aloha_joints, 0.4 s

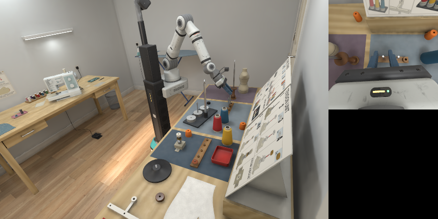R joints 92 32 118 107 20 48, 113 -588 931, 30 -57 -77, -88 -48 0, 29. Torso joints 514. Base. Camera -890 -1277 1493, 47 74 -48, 79 -59 -15
[1.602, 0.558, 2.060, 1.872, 0.342, 0.830, 0.26, 0.514, 0.000, 0.000, 0.000]

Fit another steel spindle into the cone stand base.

[1.597, 0.637, 2.051, 2.033, 0.366, 0.665, 0.26, 0.514, 0.000, 0.000, 0.000]
